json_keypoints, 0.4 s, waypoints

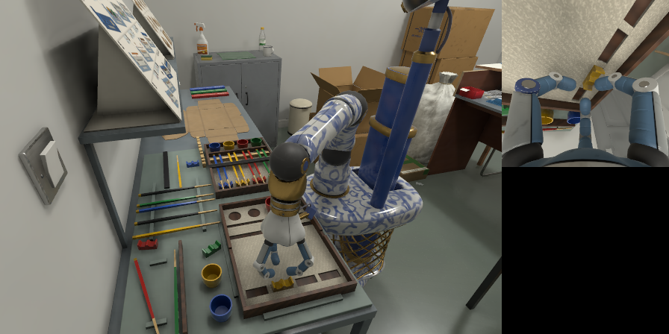R 456 457 53, 11 22 -97, 6 97 23, 32, tips 0 -24 133, 21 12 133, -21 12 133. Base. Camera 610 811 569, -21 -81 -54, -97 25 0
{"arm": {"points": [443.1, 430.2, 169.4, 454.8, 432.0, 47.2, 457.6, 482.1, 59.1], "thumb": [0.0, -23.7, 132.5], "index": [20.9, 11.6, 132.7], "middle": [-20.6, 11.9, 132.6]}, "base": [0.0, 0.0, 0.000]}

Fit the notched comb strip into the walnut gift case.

{"arm": {"points": [458.7, 332.3, 181.9, 464.9, 332.4, 59.7, 477.7, 377.0, 69.6], "thumb": [0.0, -23.6, 131.4], "index": [17.3, 9.9, 131.5], "middle": [-17.1, 10.0, 131.3]}, "base": [-0.1, 0.1, 0.000]}
